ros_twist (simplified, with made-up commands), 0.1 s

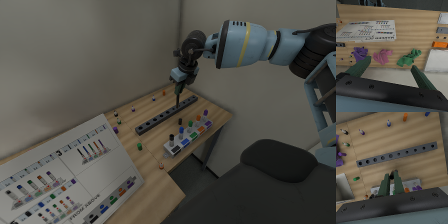R 573 -332 211, 27 4 -96, 16 -99 1, 12. L 464 374 490, 0 0 -100, 0 100 0, 110. Base. Head -31 42. Camera 182 -43 525, 63 -38 -67, -51 -86 0

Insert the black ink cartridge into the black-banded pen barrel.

right_twist: {linear: {x: -0.176, y: 0.155, z: 0.024}, angular: {x: 0.00, y: 0.00, z: 0.00}}
right_gripper: {position: 0.000}
left_twist: {linear: {x: 0.000, y: 0.000, z: 0.000}, angular: {x: 0.00, y: 0.00, z: 0.00}}
left_gripper: {position: 0.110}
cmd_vel: {linear: {x: 0.000, y: 0.000}, angular: {z: 0.00}}
head: {pan: 0.00, tilt: 0.00}
